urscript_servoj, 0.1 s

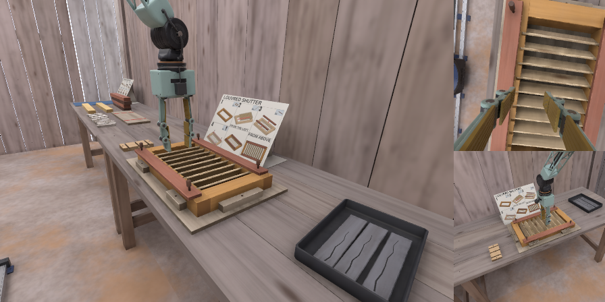R joints -9 46 94 0 38 -81, 863 135 138, 3 0 -100, 100 0 3, 64. Torso joints 195. Camera 526 -575 388, 58 74 -34, 79 -61 3
servoj([-0.1610, 0.8036, 1.6467, -0.0013, 0.6608, -1.4069])
rq_move(162)
set_torso([0.195])

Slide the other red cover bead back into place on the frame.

servoj([-0.1709, 0.7663, 1.7586, 0.0023, 0.6126, -1.4004])
